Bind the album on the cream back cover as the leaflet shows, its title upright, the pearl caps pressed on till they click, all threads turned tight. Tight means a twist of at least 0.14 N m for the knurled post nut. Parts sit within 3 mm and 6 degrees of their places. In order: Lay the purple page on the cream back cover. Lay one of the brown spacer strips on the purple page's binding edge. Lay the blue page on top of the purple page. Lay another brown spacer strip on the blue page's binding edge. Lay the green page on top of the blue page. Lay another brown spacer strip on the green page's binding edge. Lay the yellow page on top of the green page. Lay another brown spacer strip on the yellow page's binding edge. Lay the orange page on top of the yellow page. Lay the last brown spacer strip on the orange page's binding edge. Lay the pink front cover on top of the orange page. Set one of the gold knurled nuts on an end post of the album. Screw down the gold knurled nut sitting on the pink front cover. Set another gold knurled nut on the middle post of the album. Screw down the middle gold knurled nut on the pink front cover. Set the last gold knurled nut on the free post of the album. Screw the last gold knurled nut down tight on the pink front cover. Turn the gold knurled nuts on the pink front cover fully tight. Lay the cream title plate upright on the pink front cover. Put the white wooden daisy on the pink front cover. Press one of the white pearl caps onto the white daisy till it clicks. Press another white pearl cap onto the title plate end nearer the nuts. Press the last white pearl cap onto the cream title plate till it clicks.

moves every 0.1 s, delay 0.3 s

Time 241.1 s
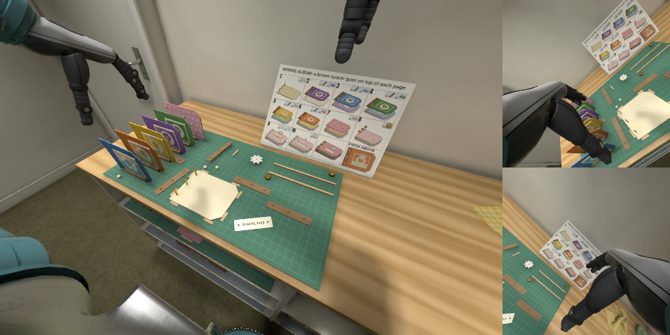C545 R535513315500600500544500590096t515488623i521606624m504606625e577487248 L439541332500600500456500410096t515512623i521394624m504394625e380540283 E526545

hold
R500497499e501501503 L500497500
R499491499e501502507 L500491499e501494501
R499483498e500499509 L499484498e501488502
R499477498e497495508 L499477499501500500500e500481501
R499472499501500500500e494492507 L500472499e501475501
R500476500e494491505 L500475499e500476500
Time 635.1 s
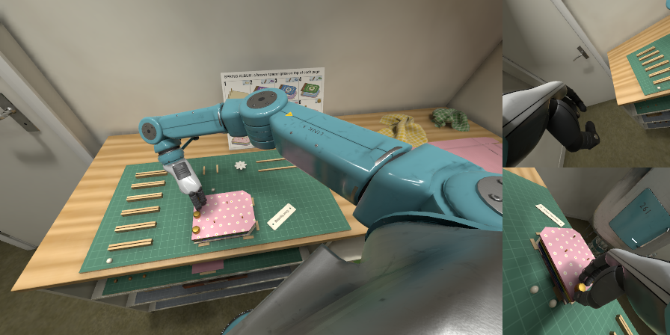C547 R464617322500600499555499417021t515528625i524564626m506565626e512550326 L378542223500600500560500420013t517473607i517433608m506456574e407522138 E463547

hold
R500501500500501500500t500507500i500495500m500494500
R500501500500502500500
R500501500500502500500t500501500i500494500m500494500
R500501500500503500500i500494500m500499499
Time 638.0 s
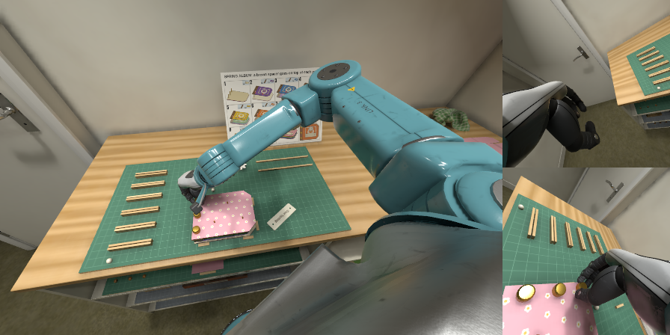C547 R464617322501600499421501561011t514533625i524558625m506560626e545543339 L378542223500600500560500420013t517473607i517433608m506456574e407522138 E463547

R501500500500555499500e457508483
R501500499500553499500e458492482
R500500499501536499500e471488487
R501500499501515500500
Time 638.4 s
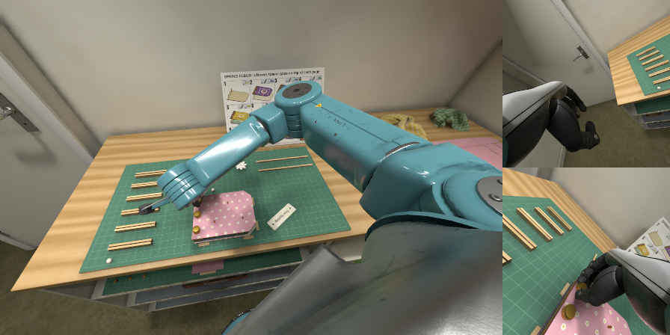C547 R464617323499600499490501599011t514532625i524557625m506559626e528551334 L378542223500600500560500420013t517473607i517433608m506456574e407522138 E463547

R501500500
hold
Rt502515495i499493497m500492496
R500499500500497500500t501506499i499497499m500497499
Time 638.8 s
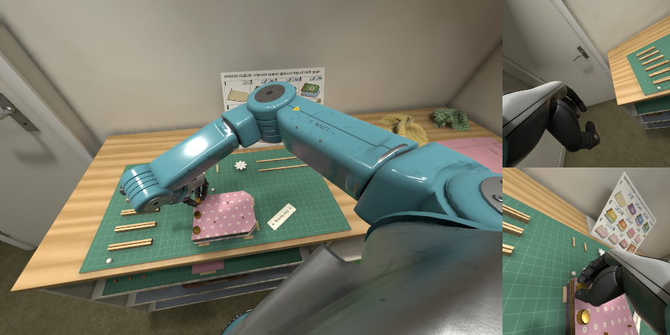C547 R464617322500600500541500591011t514533625i524557625m506559626e516548329 L378542223500600500560500420013t517473607i517433608m506456574e407522138 E463547

R500499500500493500500t500499500i500501500m500501500
R500498500500477500500
R500498500500458500500t500499500i500502500m500502500e524483513
R500499500500448500500t499498500i500502500m500502500
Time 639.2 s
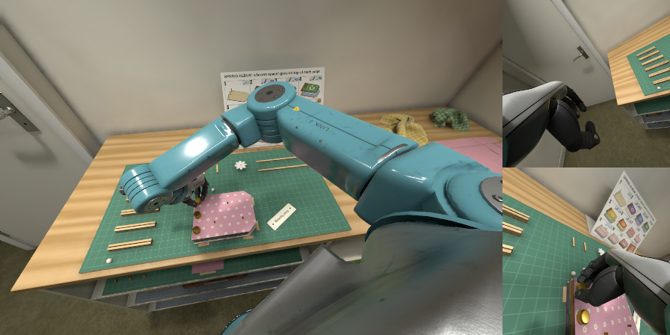C547 R464617322500600500540500592011t515532625i524558625m507559626e516548329 L378542223500600500560500420013t517473607i517433608m506456574e407522137 E463547

R500499500500445500500t500496500i500505500m500505500e540481516
R501500500499444500500t500497499m500504499
R501500500499444500500t500499499m500502499e547485512
R501500500500444500500t500501500e542483508
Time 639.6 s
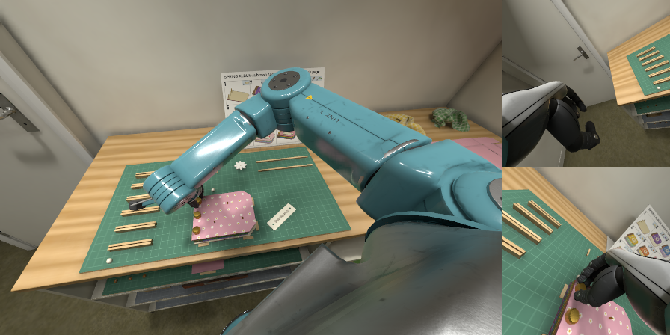C547 R464617323500600500489500599017t515529625i524560625m507562626e524543333 L378543223500600500560500420013t517473607i517433608m506456574e407522138 E463547

R500500500500445501500
R500500500499451501500m500499500e518477500
R500500500499458500500 Le502497499
R499500499499463500500
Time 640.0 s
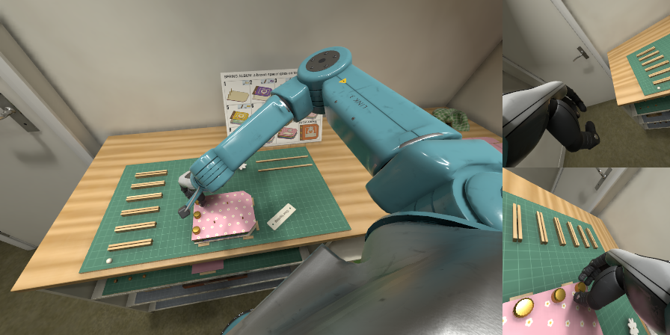C547 R464617322501600500419501559023t515527624i524564625m507566625e542536338 L378542223500600500560500420013t517473607i517433608m506456574e407522137 E463547

R500499501499472500500e468458484
R499498503500484500500e480477490 Le500499501
R497499502501491501500
R499501500500492501500
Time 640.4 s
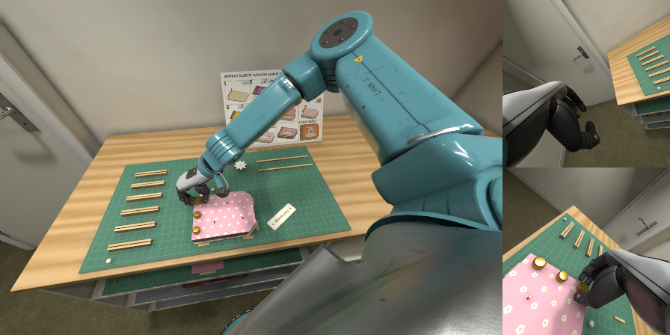C547 R464617322501600500400501498021t515528625i524564625m507565625e542523336 L378542223500600500560500420013t517473607i517433608m506456574e407521137 E463547

R500500501500491500500e527534513
R501499501500491500500t500501499
R501500500500491500500
R500500500500491500500
